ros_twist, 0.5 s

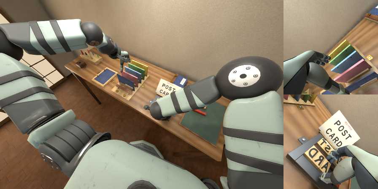R 396 -1 37, 1 3 -100, 98 -18 1, 36, tips 12 15 105, 20 63 105, 5 63 105, -8 36 47. L 508 291 205, 0 0 -100, -100 0 0, 81, tips 13 10 103, 18 -89 104, 3 -89 105, -11 -90 102. Base. Camera 119 28 592, 50 20 -84, 37 -93 0

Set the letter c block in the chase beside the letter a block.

right_twist: {linear: {x: 0.012, y: -0.033, z: 0.045}, angular: {x: 0.00, y: 0.00, z: 0.06}}
right_gripper: {position: 0.039}
right_thumb: {thumb_x: 0.001, thumb_y: 0.000, thumb_z: 0.000}
right_index: {index_x: 0.000, index_y: 0.003, index_z: 0.000}
right_middle: {middle_x: 0.000, middle_y: 0.003, middle_z: 0.000}
right_ring: {ring_x: 0.000, ring_y: -0.004, ring_z: 0.014}
left_twist: {linear: {x: 0.000, y: 0.000, z: 0.000}, angular: {x: 0.00, y: 0.00, z: 0.00}}
left_gripper: {position: 0.081}
left_thumb: {thumb_x: 0.000, thumb_y: 0.000, thumb_z: 0.000}
left_index: {index_x: 0.000, index_y: 0.000, index_z: 0.000}
left_middle: {middle_x: 0.000, middle_y: 0.000, middle_z: 0.000}
left_ring: {ring_x: 0.000, ring_y: 0.000, ring_z: 0.000}
cmd_vel: {linear: {x: 0.000, y: 0.000}, angular: {z: 0.000}}
